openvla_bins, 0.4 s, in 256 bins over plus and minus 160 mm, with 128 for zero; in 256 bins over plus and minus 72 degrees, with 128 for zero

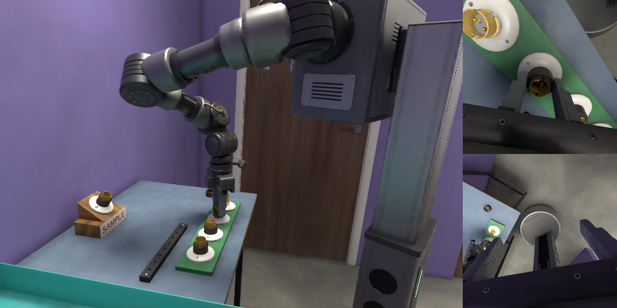R 189 -345 1182, -4 96 26, 84 -11 53, 110. L -38 170 911, -5 96 26, 42 26 -87, 36. Camera 453, 4 -96 -26

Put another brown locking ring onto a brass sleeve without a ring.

128 128 128 128 128 128 255 128 128 128 124 210 150 0
